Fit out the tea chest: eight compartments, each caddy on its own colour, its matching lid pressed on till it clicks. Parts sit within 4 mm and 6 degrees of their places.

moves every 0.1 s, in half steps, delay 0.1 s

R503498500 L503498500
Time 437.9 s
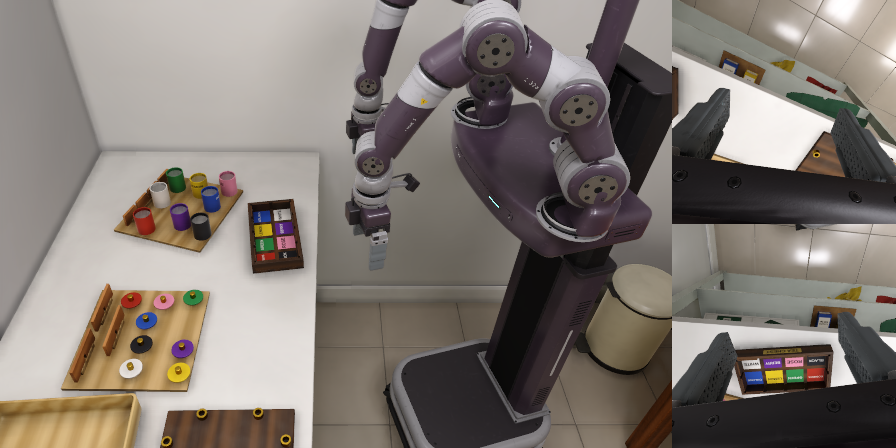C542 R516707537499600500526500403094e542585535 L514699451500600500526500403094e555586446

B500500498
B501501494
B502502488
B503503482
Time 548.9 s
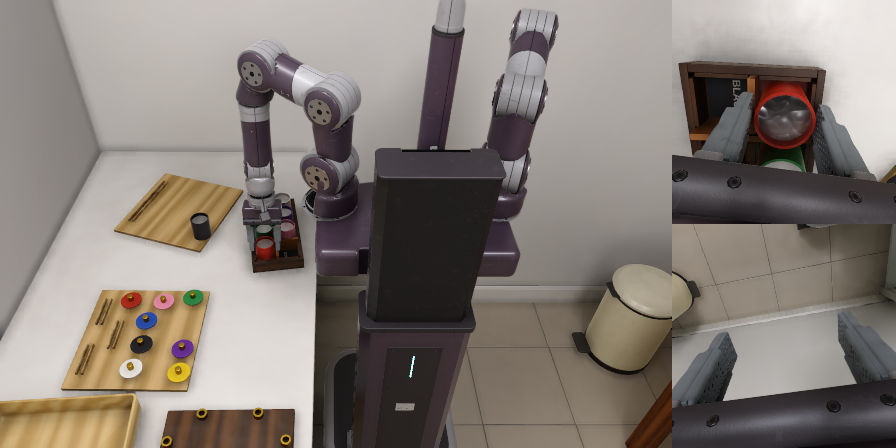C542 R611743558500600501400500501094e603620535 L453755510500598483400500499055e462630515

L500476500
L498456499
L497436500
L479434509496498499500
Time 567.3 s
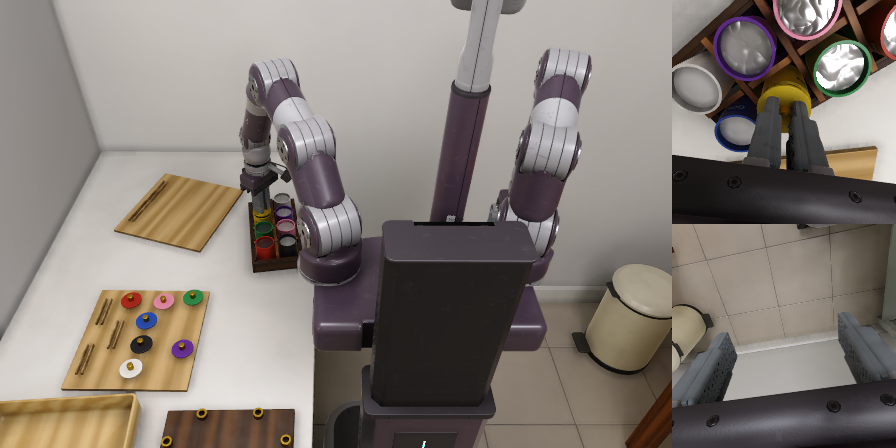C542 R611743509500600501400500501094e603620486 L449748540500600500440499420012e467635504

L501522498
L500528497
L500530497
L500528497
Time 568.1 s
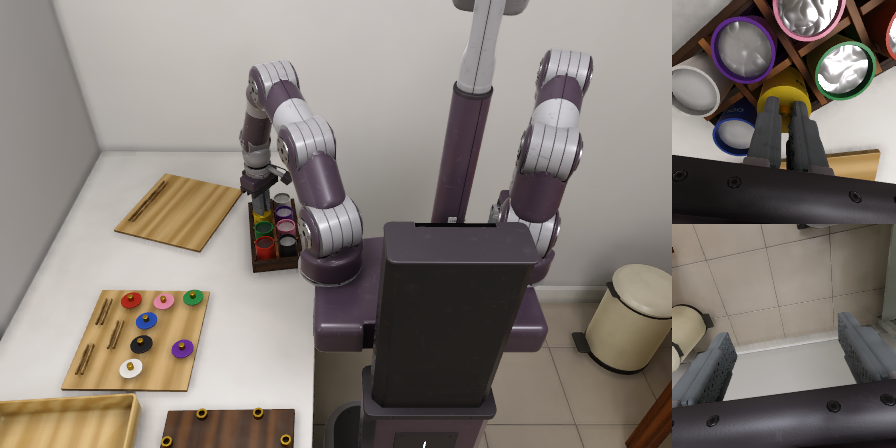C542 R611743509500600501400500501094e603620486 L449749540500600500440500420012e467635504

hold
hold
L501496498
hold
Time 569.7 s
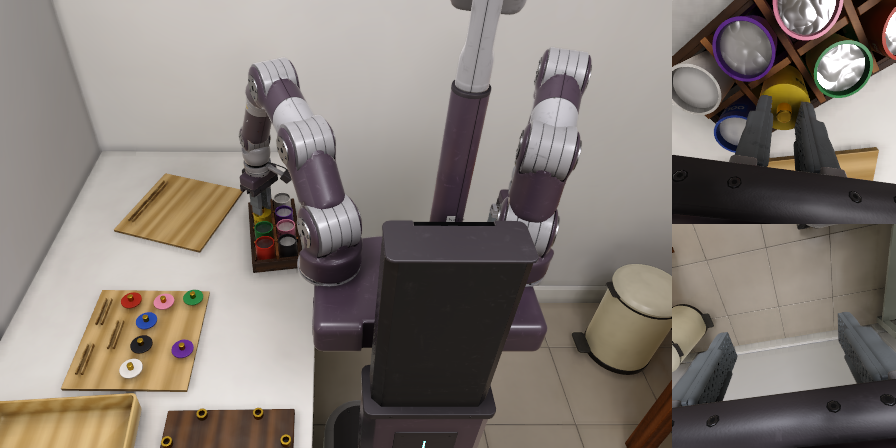C542 R611743509500600501400500501094e603620486 L449746540500600500440500420024e467633502

L454464458
L435480442
L425498433
L421506427
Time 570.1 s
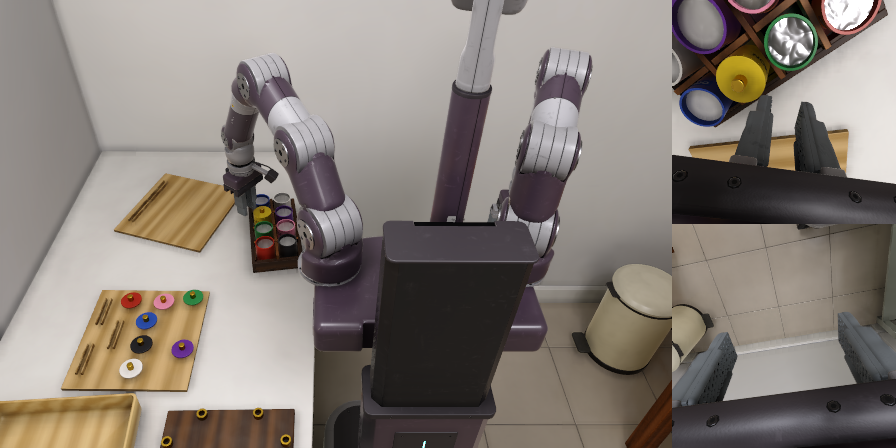C542 R611743509500600501400500501094e603620486 L436742529500600500440500420024e460629494

L420510426
L418510425
L419510424
L421510425
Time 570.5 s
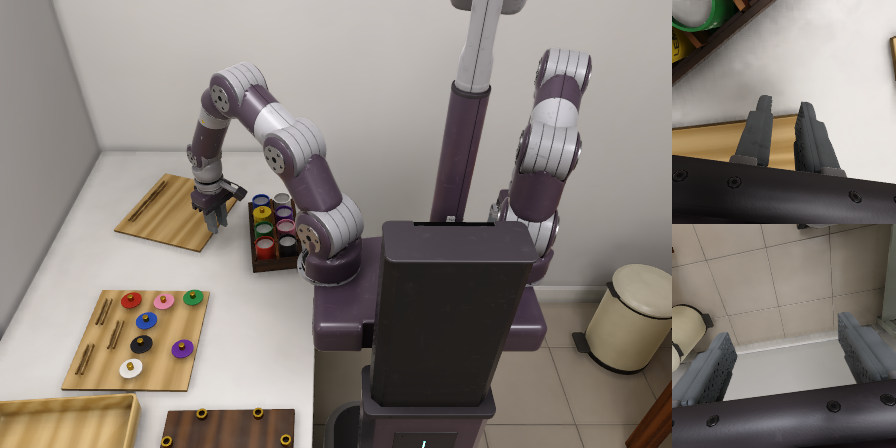C542 R611743509500600501400500501094e603620486 L421744515500600500440500420024e452630488

L420512426
L420512426
L418510425
L420510426
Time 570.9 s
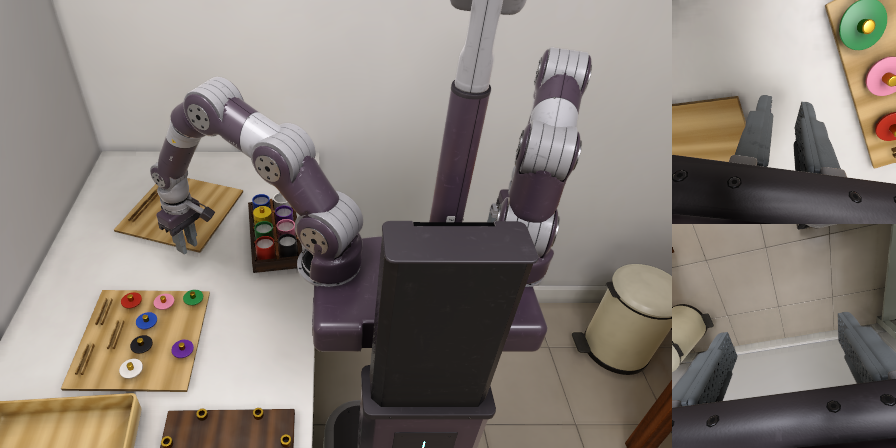C542 R611743509500600501400500501094e603620486 L401746498500600500440500420024e438635477

L420510426
L420510426
L420510429
L428508435
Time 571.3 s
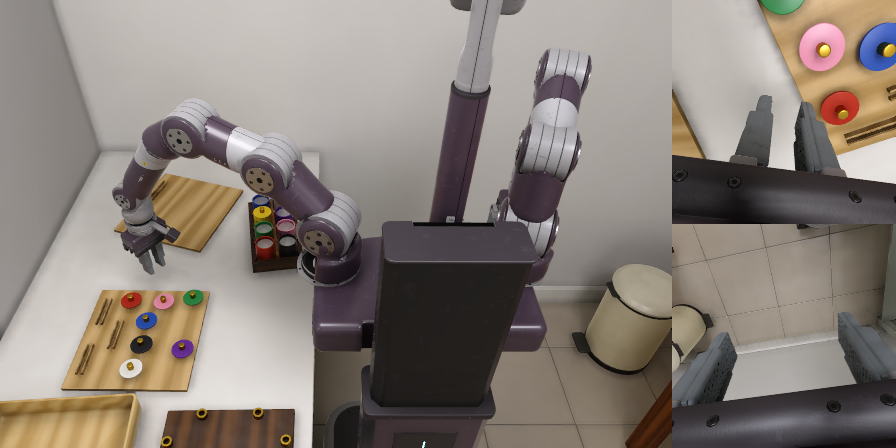C542 R611743509500600501400500501094e603620486 L384749483500600500440500420024e429642467

L442506447
L459504461
L473502476
L486500485
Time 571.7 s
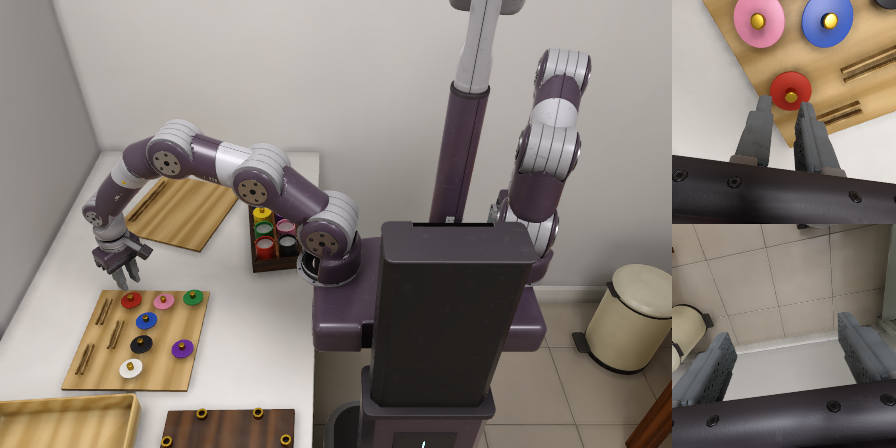C542 R611743509500600501400500501094e603620486 L374750474500600500440500420024e425646463

L496500495500500500500
hold
hold
L502514501
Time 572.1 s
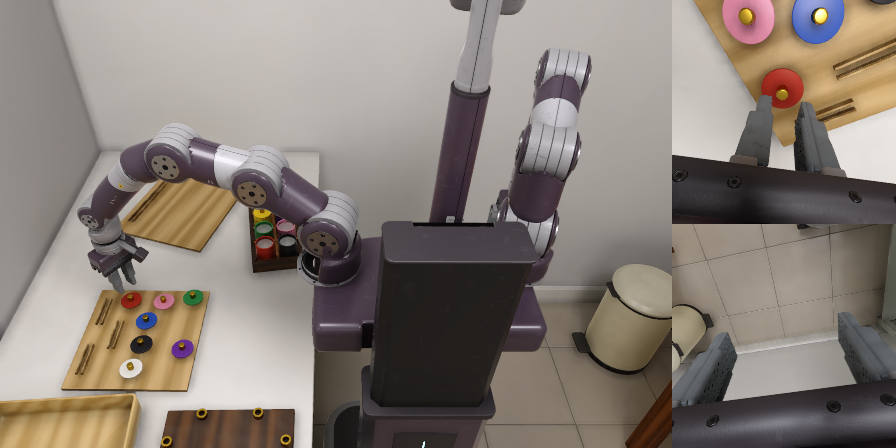C542 R611743509500600501400500501094e603620486 L373750473500600500440500420024e424648461

L503530502
L503544502
L502548501
L504540501
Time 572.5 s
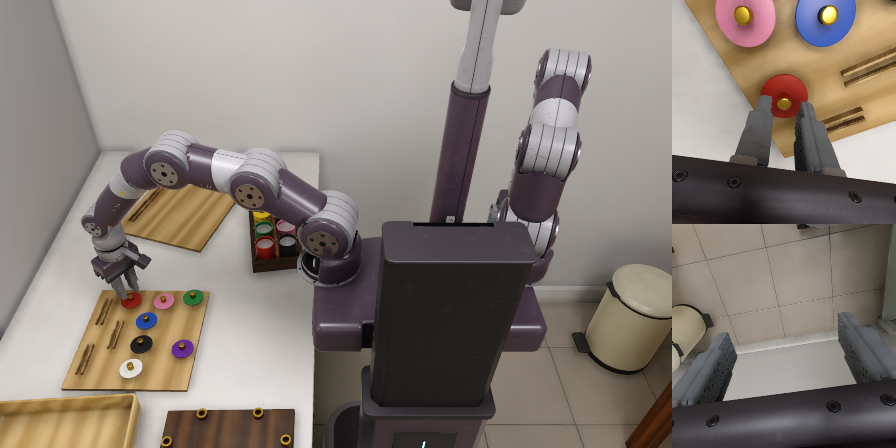C542 R611743509500600501400500501094e603620486 L373758474500600500440500420024e423652462

L503526500
L503512500
hold
hold
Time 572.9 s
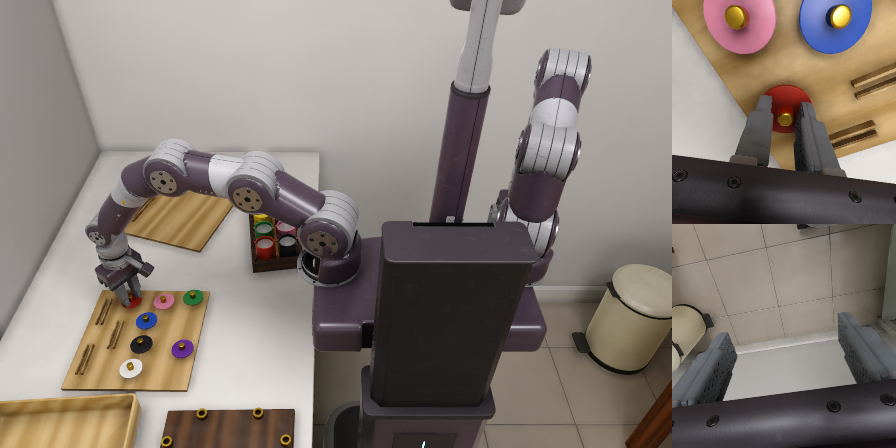C542 R611743509500600501400500501094e603620486 L373763474500600500440500420024e421657463

L501500498500500500476
hold
hold
hold
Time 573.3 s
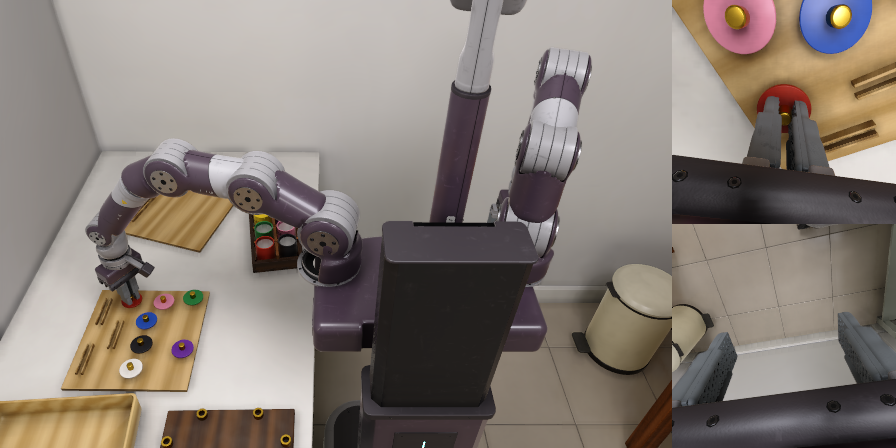C542 R611743509500600501400500501094e603620486 L373763474500600500440500420012e421657463

L501496498
L503482500
L508464503
L532454513
L559452524
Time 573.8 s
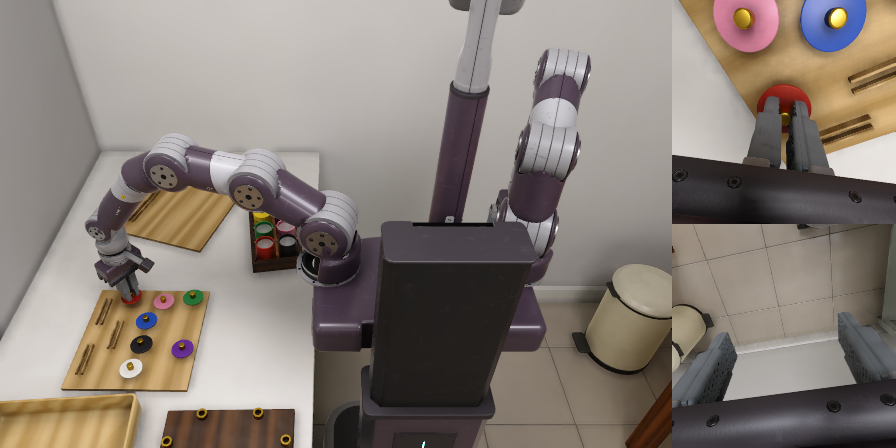C542 R611743509500600501400500501094e603620486 L376757475500600500440500420012e424651463

L579456534500500500500
L590462542
L598468545
L600472546
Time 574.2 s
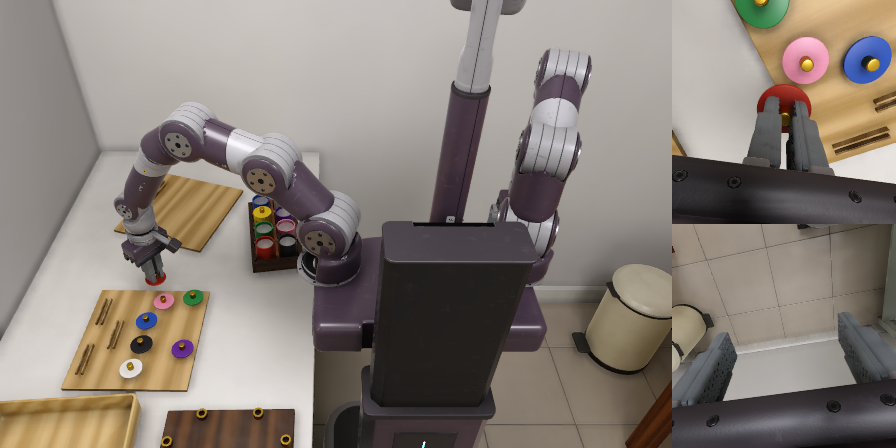C542 R611743509500600501400500501094e603620486 L394749484499600500440499420012e434637469

L601472544
Re498500499 L599472543e550452530
L599472543
L598474545
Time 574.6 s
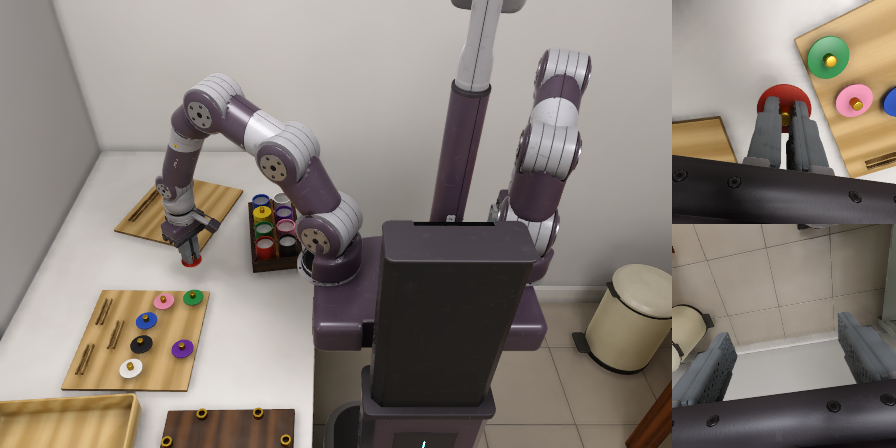C542 R611743509500600501400500501094e603620486 L415744493499600500440499420012e445626475

L598476545
L598478545
L598478545
L597480544
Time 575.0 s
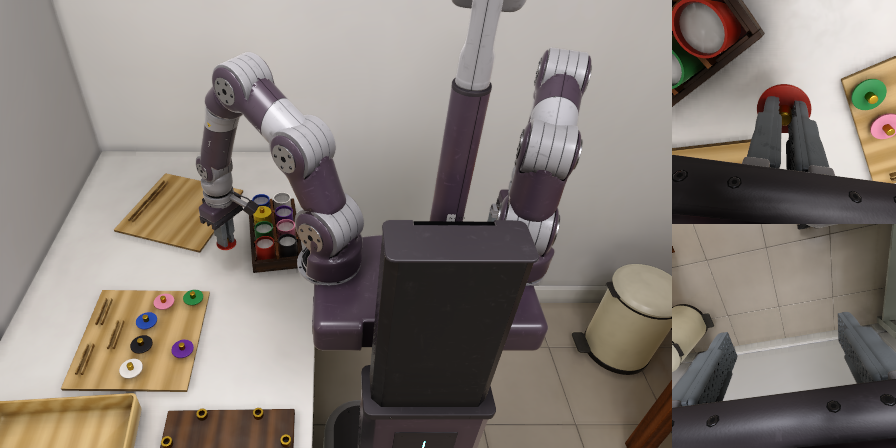C542 R611743509500600501400500501094e603620486 L436739503499600500440499420012e459620481

L590484539
L577488533
L553492522
L534494514
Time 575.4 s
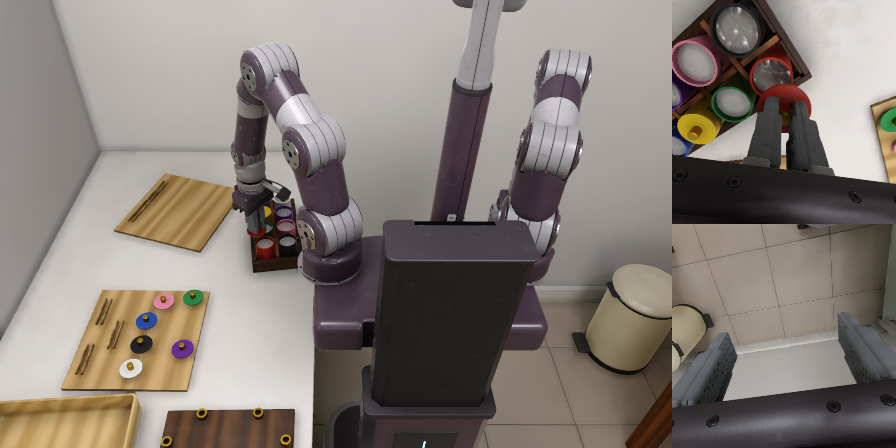C542 R611743509500600501400500501094e603620486 L451737510499600500440499420012e467618484

L517496507
L506498502500500500500
hold
hold
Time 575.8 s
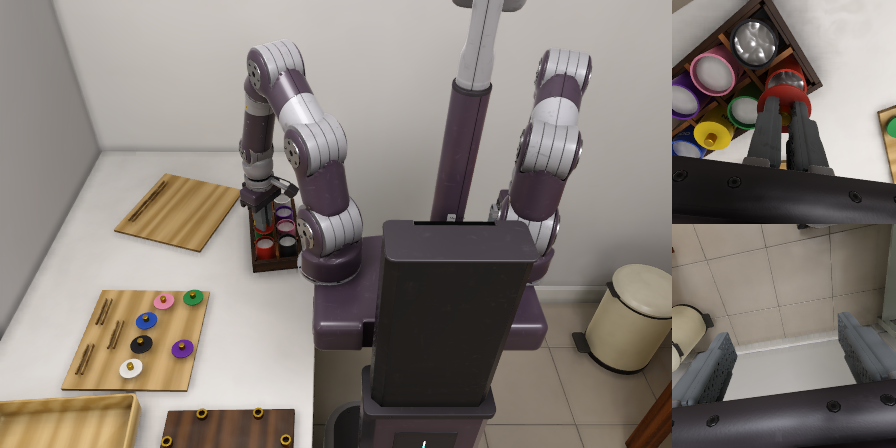C542 R611743509500600501400500501094e603620486 L454737511500600500440500420012e470617485

L498512499
L497526498
L497538498
L500544497
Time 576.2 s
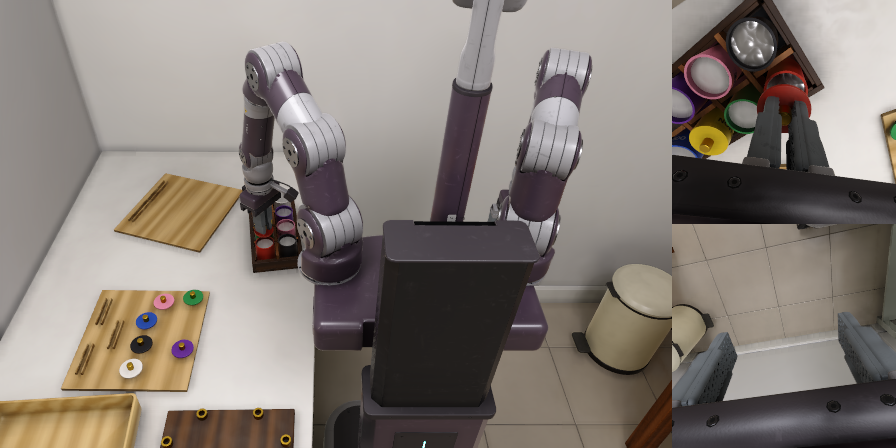C542 R611743509500600501400500501094e603620486 L453742511500600499440499420012e468621488

L500538497
L501526498
L501520498
L501520498
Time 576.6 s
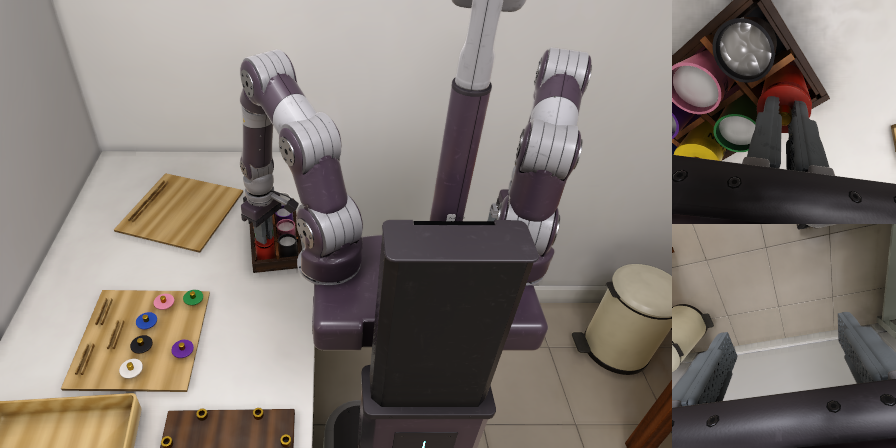C542 R611743509500600501400500501094e603620486 L453749511500600500440499420012e465626492

L500520497
L500524497
L500526497
L500524497
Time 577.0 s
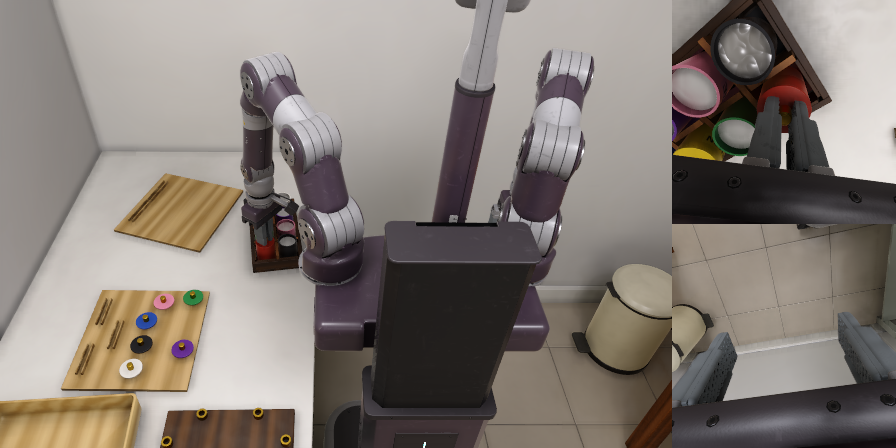C542 R612743508500600501400500501094e603620486 L453749511500600500440500420012e465627493

L500514497
L500502497
L500492497
L500484497
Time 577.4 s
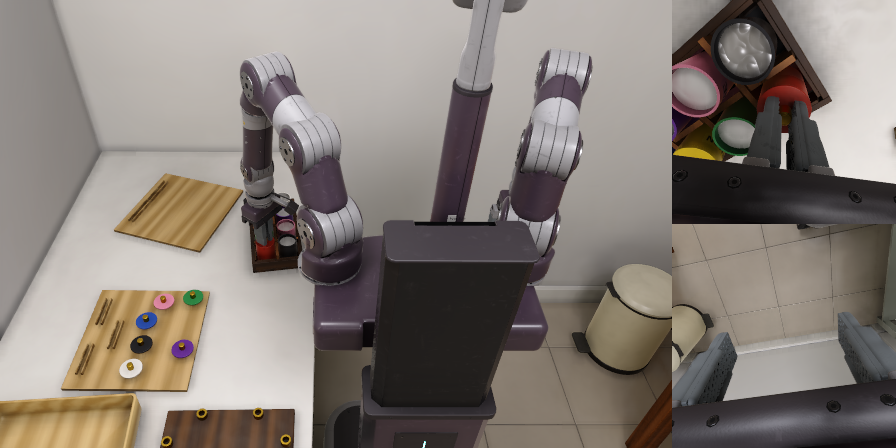C542 R611743509500600501400500501094e603620486 L453749511500600500440500420012e465626492

hold
L502492497
hold
hold
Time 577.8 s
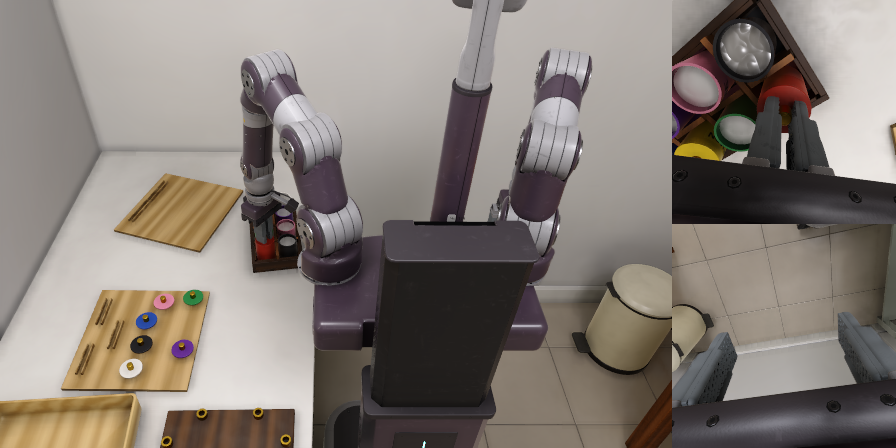C542 R611743509500600501400500501094e603620486 L453747511500600500440499420012e466625491

L498504499
L500510497
L501508498
L501504498500500500512
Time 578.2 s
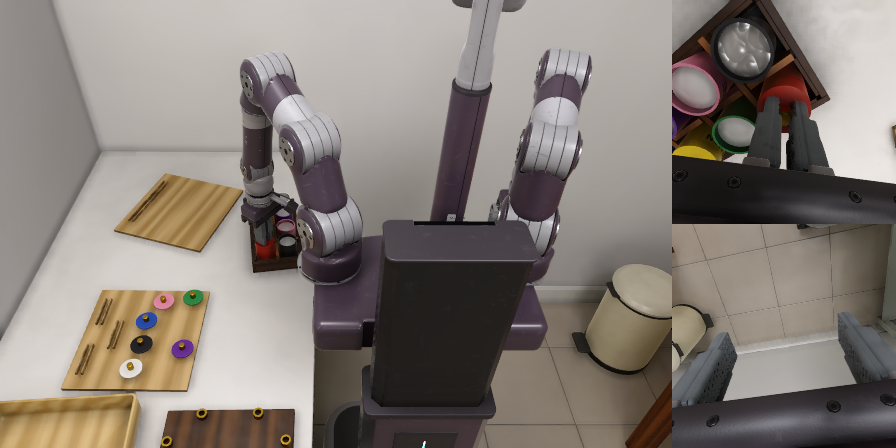C542 R611743509500600501400500501094e603620486 L453749511500600500440499420012e465626492

hold
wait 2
L501496498
L501480498
L496466495
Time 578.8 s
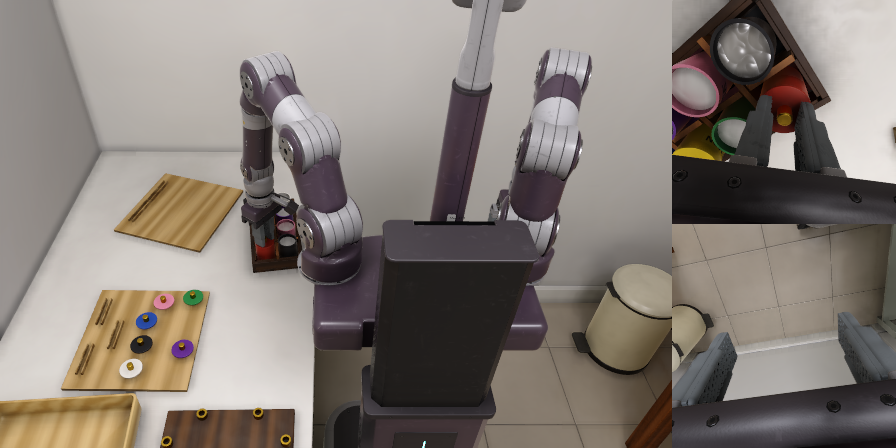C542 R611743509500600501400500501094e603620486 L453749511500600499440499420024e466625491

L475464477
L451472455
L432492440
L419508431500500500500
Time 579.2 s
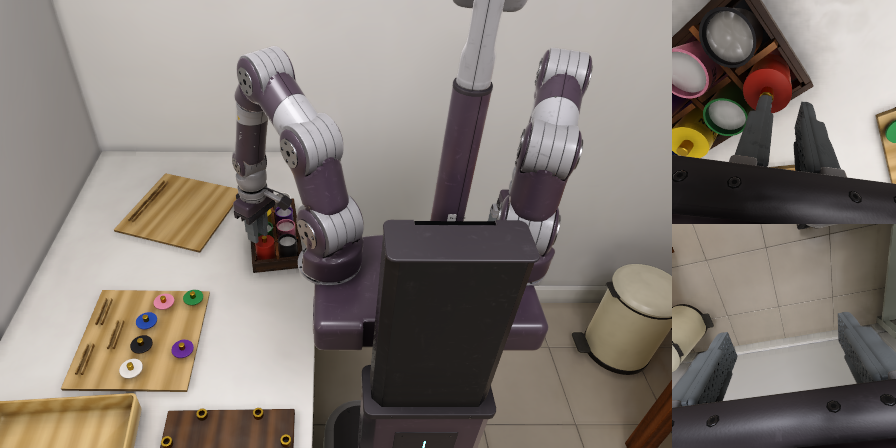C542 R611743509500600501400500501094e603620486 L448742507500600500440500420024e464621485

L416516428
L417518427
L417520427
L419520428
